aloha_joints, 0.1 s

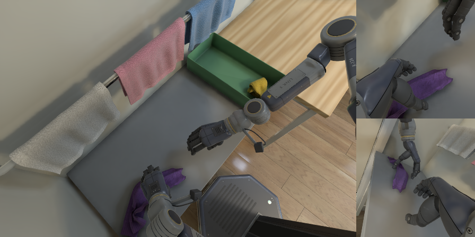R joints 49 79 -127 113 -6 -11 79, 384 -6 74, 13 36 -93, 47 80 37, 58, tips 15 10 124, 21 83 125, 4 83 125, -13 83 122, -27 86 109. L joints -15 -2 23 119 20 -83 -22, 412 176 52, 0 -7 -100, -94 33 -3, 86, tips 15 4 125, 21 -97 126, 4 -97 126, -13 -97 122, -28 -98 106. Torso joints 559. Camera 315 171 775, 28 -28 -92, -74 -67 -3
[-0.262, -0.026, 0.398, 2.071, 0.351, -1.456, -0.386, 0.89, 0.015, 0.004, 0.125, 0.021, -0.097, 0.126, 0.004, -0.097, 0.126, -0.013, -0.097, 0.122, -0.028, -0.098, 0.106, 0.847, 1.379, -2.211, 1.979, -0.112, -0.192, 1.377, 0.60, 0.015, 0.010, 0.124, 0.021, 0.083, 0.125, 0.004, 0.083, 0.125, -0.013, 0.083, 0.122, -0.027, 0.086, 0.109, 0.559]

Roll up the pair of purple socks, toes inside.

[-0.270, -0.036, 0.388, 2.039, 0.392, -1.440, -0.457, 0.89, 0.015, 0.003, 0.125, 0.021, -0.097, 0.126, 0.004, -0.098, 0.126, -0.013, -0.098, 0.122, -0.027, -0.098, 0.105, 0.847, 1.379, -2.210, 1.979, -0.112, -0.192, 1.377, 0.60, 0.015, 0.010, 0.124, 0.021, 0.083, 0.125, 0.004, 0.084, 0.125, -0.013, 0.084, 0.122, -0.027, 0.086, 0.109, 0.559]
